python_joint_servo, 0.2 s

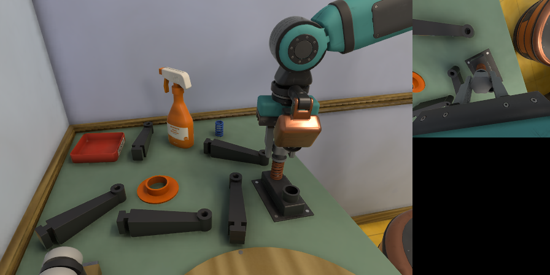R joints 0 6 104 0 70 -91, 700 0 104, 0 0 -100, -100 -1 0, 39. Camera 837 494 424, 4 -86 -50, -100 -4 -1
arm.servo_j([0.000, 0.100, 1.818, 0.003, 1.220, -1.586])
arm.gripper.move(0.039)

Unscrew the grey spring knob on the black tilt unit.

arm.servo_j([0.000, 0.100, 1.813, 0.002, 1.228, -2.222])
arm.gripper.move(0.030)
